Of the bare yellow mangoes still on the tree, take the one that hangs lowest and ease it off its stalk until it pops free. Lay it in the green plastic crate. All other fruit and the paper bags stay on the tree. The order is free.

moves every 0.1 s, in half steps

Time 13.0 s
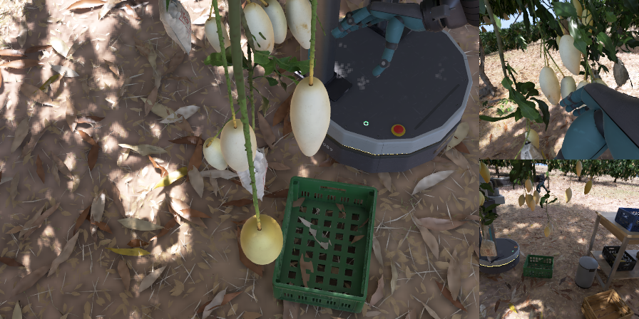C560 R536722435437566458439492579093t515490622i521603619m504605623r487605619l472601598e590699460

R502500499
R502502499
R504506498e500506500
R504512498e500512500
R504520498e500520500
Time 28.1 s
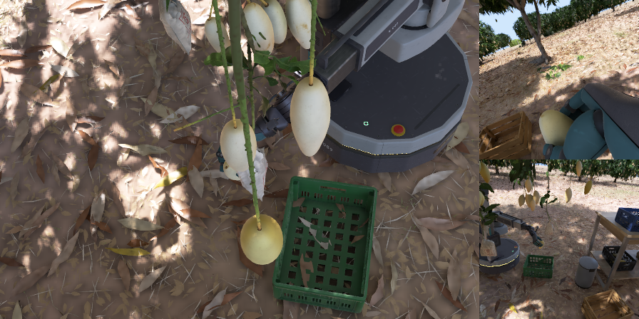C560 R466846440471556423407502537029t515522622i520566623m503565623r487563620l472563608e524820489

R550592506521498487500
R555590501522500486500
R557588498523500488500
R560588494523498488500
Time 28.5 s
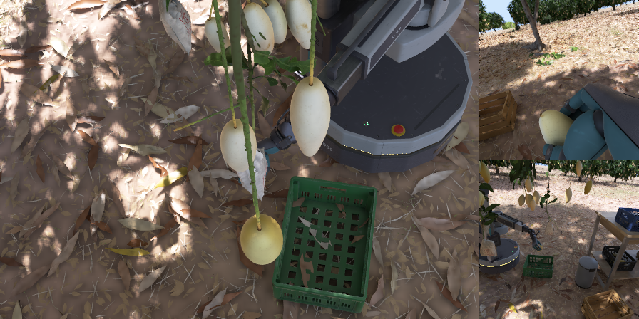C560 R477866441476570432407504537029t515522622i520566623m503565623r487563620l472563608e531830486

R560588494524498486500
R560588494524498486500
R560588494522498486500
R560588494522498486500
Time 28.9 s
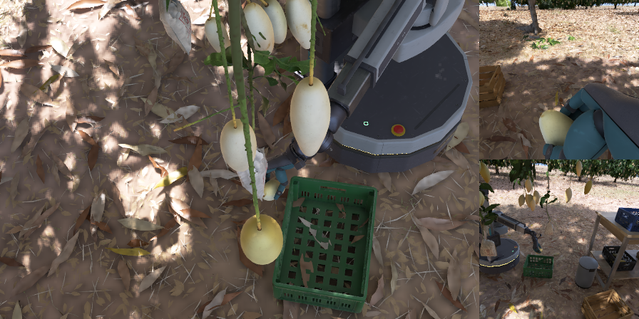C560 R489886441484582445407507537029t515522622i520566623m503565623r487563620l472563608e539840481

R558588495522498486500
R557588498522498486500
R557588498522498486500t500534487i501482495
R558590495524498486500
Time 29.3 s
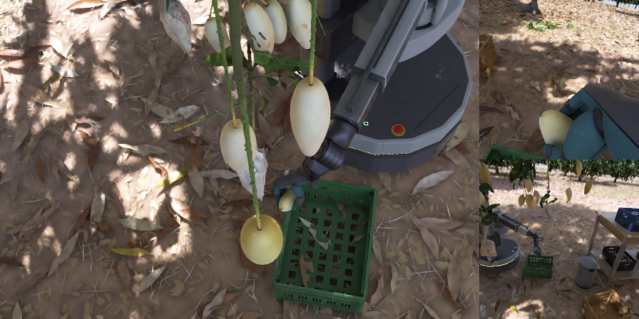C560 R502905440493591458408510537029t515522622i520566623m503565623r487563620l472563608e545852475

R558590495524498486500
R558590495522498486500
R557588498523498488500
R555584497521498489500
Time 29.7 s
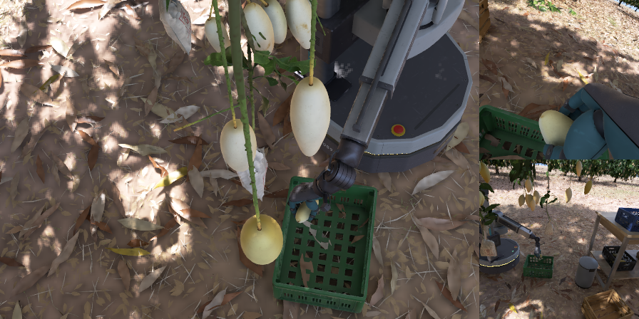C560 R515925440502597474408512538028t514522622i521565623m503565623r487563620l472563608e551866467

R550576497519498488500
R545568495517498489500
R538558496515500490500
R532546497512500494500
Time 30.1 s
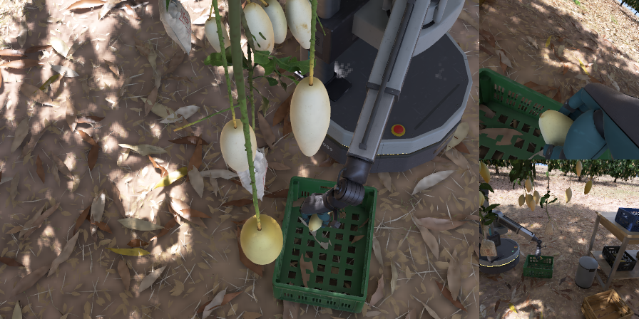C560 R524941440509599486409514538028t514522622i521565623m503565623r487563620l472563608e556877460

R526538498511500495500
R515520499
R504506500
hold
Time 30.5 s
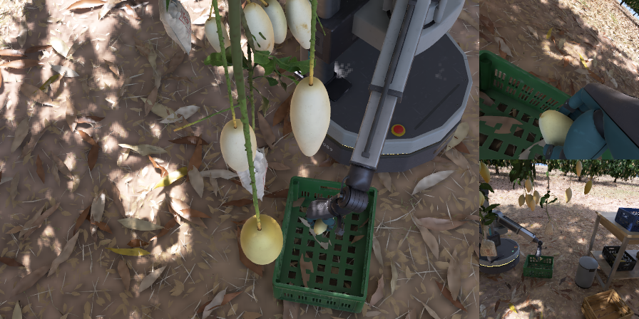C560 R528946440511599491409514539028t514522622i521565623m503565623r487563620l472563608e557882458

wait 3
Rt502534487r501492497
hold
hold
R500528500
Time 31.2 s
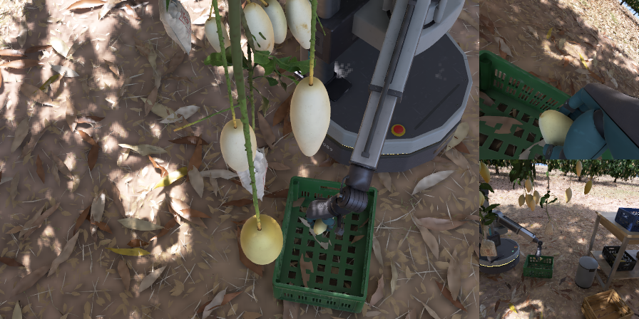C560 R528946440511599491409514539028t514522622i521565623m503565623r487563620l472563608e557882458

R499558498
R499582498
R500592500
R500598500
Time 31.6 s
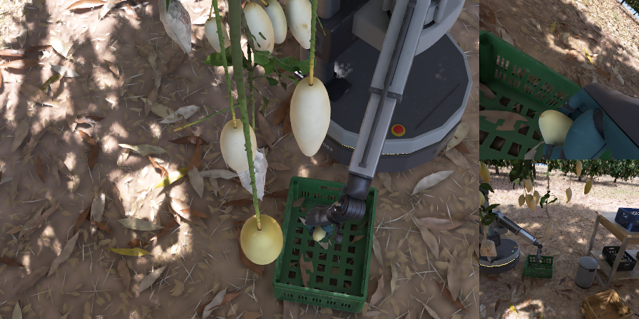C560 R528962440511599491409514539028t514522622i521565623m503565623r487563620l472563608e557896457

R500598500500498500500
R500588500
R501578502
R500566500
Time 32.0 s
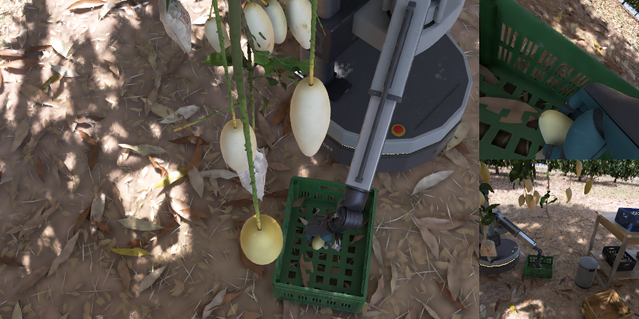C560 R528982440511599491409514538028t514522622i521565623m503565623r487563620l472563608e556913456

R500556500
R500544500
R500534500
R500520500
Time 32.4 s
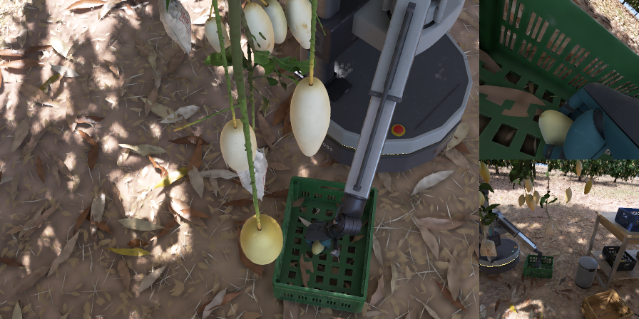C560 R527992440511599491409514538028t514522622i521565623m503565623r487563620l472563608e556923455

R500510500
hold
hold
hold
Rt500518495i499491498m501494498r501496499
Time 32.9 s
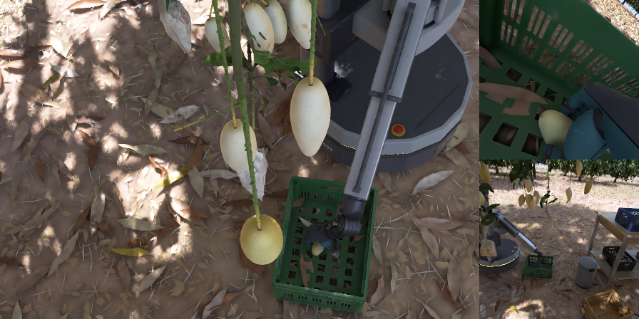C560 R527994440511599491409514538029t514522622i521565623m503565623r487563620l472563608e556924455

Rt501500500i500501500m500501500r500501500
Rt500499500l500501500
hold
Rt499501500i500501500m500501500r500501500l500502500
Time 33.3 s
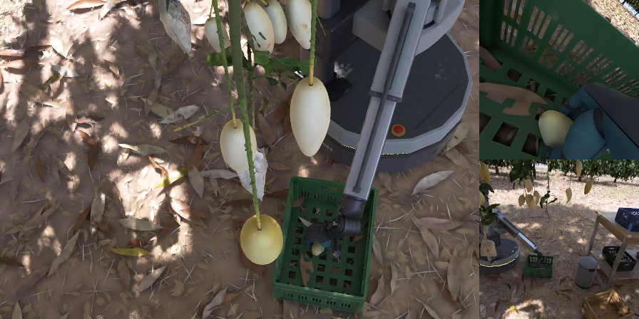C560 R527993440511599491409514538034t515518622i521567623m503567623r487565620l472564608e556924455

Rt500501500l500502500
Rt500497499i500505500m500505499r500505499l500506500
Rt500496499i500509500m500509499r500511499l501510500
Rt500494499i500512499m500511499r501511500l500512499
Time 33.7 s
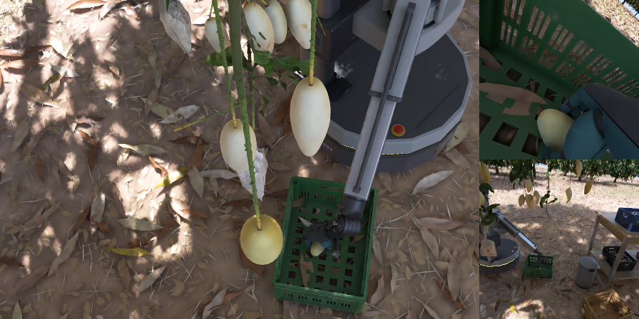C560 R527993440511599491409514538044t515515622i521575623m503574623r487573619l473573608e556924455

Rt500494500i500511500m500511500r501513500l500514498
Rt500492500i500510500m501511500r500512500l500513497
Rt500491500i500509500m501512500r500512500l500512497
Ri500507500m501511500r500509500l500508497
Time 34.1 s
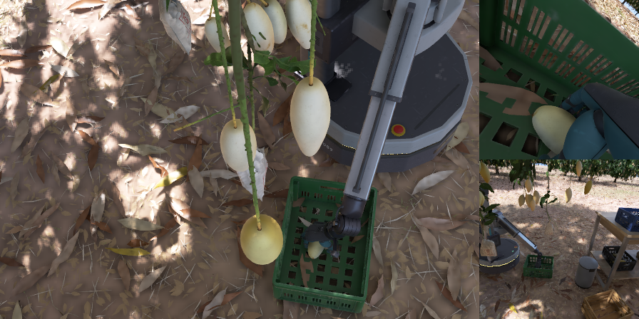C560 R527993440511599491409514538068t515506622i522589623m504589623r487588620l472589604e556924455

Rm500506500
Rm500501500
Rm500498500
R501488502
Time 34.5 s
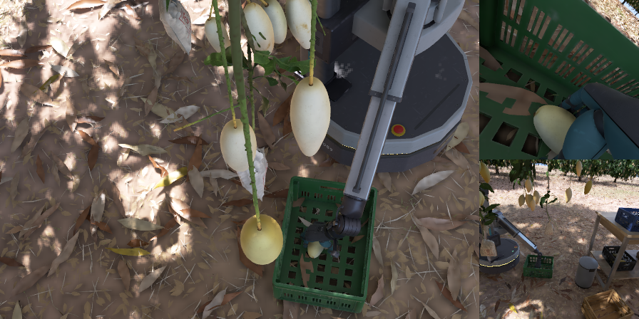C560 R527993440511599491409514538073t515504621i522591622m504592623r488592620l472591603e556924455

R501468502
R500442500
R500424500
R500410500
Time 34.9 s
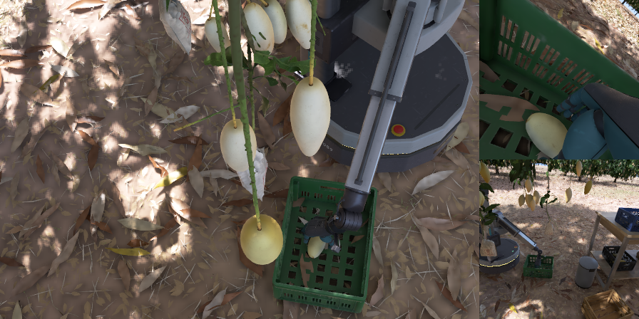C560 R528981440512599491409514538073t515504621i522591622m504591623r488592620l472591603e556915456

R500400500
R500398500
R502400499
R502406499
